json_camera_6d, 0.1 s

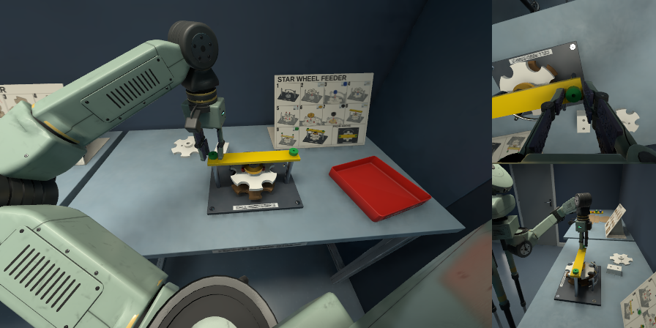R -95 -33 463, 0 73 69, -99 -11 11, 34. Base. Head -25 43. Camera 460, 0 -73 -69
{"arm": {"position": [-0.095, -0.033, 0.463], "rotation": [-0.155, 0.678, -0.719, -0.988, -0.108, 0.111], "gripper": 0.034}, "base": [0.000, 0.000, 0.000], "head": [-0.440, 0.758]}

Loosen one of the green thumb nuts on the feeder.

{"arm": {"position": [-0.094, -0.033, 0.463], "rotation": [-0.504, 0.593, -0.628, -0.864, -0.348, 0.365], "gripper": 0.034}, "base": [0.000, 0.000, 0.000], "head": [-0.440, 0.758]}
